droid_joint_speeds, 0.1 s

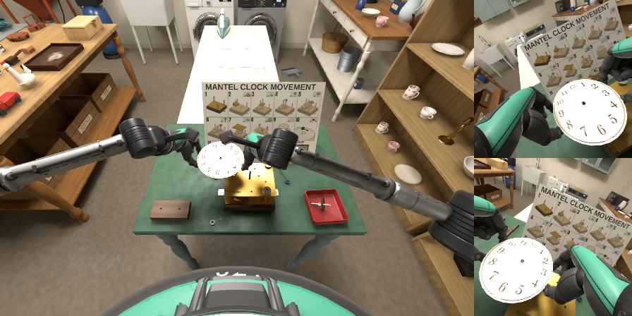R joints 41 38 -66 117 19 -74 82, 434 -22 1023, 3 28 -96, 100 -9 1, 17, tips 16 24 124, 15 69 125, 6 43 74, -10 40 66, -21 39 60. L joints 48 58 -71 118 38 -53 68, 447 120 1023, -2 -27 -96, -100 8 0, 17, tips 15 -24 125, 15 -69 125, 6 -43 74, -10 -40 66, -22 -39 59. Torso joints 435. Base. Head 0 52. Camera 77 0 1489, 62 0 -78, 0 -100 0

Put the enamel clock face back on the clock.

[-0.14, 0.70, 0.21, 0.38, 0.36, 0.34, -0.25, 0.83, 0.000, 0.000, 0.000, 0.000, 0.000, 0.000, 0.000, 0.000, 0.000, 0.000, 0.000, 0.000, 0.000, 0.000, 0.000, -0.02, -0.53, -0.02, 0.15, -0.42, -0.66, 0.48, 0.83, 0.000, 0.000, 0.000, 0.000, 0.000, 0.000, 0.000, 0.000, 0.000, 0.000, 0.000, 0.000, 0.000, 0.000, 0.000, 0.000, 0.000, 0.000, 0.00, 0.00, 0.00]
